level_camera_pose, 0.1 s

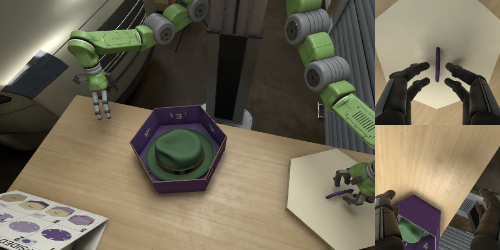R -366 699 582, 5 98 -20, -7 20 98, 126, tips 18 -88 138, 18 88 138, -18 88 138, -18 -88 138. L 489 779 233, 0 100 1, 21 1 -98, 31, tips 18 23 146, 18 -24 146, -18 -24 146, -18 23 147. Base. Camera 868, -5 83 55, 100 6 0
R408675395505598480493520598126t500500500i500500500m500500500r500500500 L622695308500600501521501402031t500500500i500500500m500500500r500500500 B500500500

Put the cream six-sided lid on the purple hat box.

R408675396m500501501 L622700308500600500521500402015t500490497i500514496m500514496r500485495
